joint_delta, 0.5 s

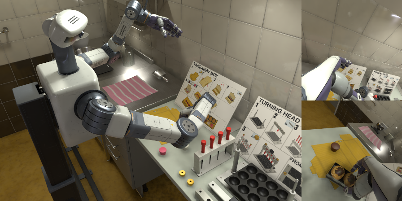R joints 59 16 -66 54 95 -76 -81, 587 -49 44, -1 0 -100, -30 95 0, 30, tips 15 16 125, 15 78 126, 6 43 70, -10 40 62, -21 39 56. L joints 76 30 -31 105 63 -90 95, 586 76 533, 15 -82 -55, -95 -27 15, 96, tips 15 12 123, 21 -106 124, 4 -106 125, -13 -107 122, -28 -104 102. Torso joints 795. Base. Camera -112 -909 953, 41 73 -55, 85 -52 -6

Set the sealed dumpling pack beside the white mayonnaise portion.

R507504492507509501505485t501512499i501488499m500500494r500501495l500501496 L501500500500500499500500 B500500500
